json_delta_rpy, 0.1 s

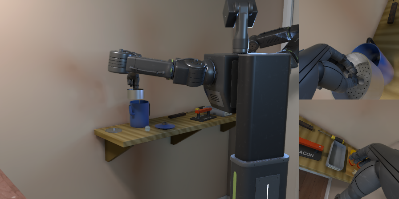R 482 -299 292, 0 0 -100, 100 0 0, 81, tips 13 -10 103, 18 89 104, 3 90 105, -11 90 102, -24 88 86. L 554 308 216, -1 0 -100, -96 28 1, 5, tips 13 -31 104, 20 -48 105, 5 -50 105, -8 -36 48, -18 -35 44. Base. Camera -1156 837 490, 93 -33 -18, -34 -94 0

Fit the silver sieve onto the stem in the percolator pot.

{"left": {"position": {"x": 11.8, "y": -8.2, "z": -3.8}, "grip": 0.00}}
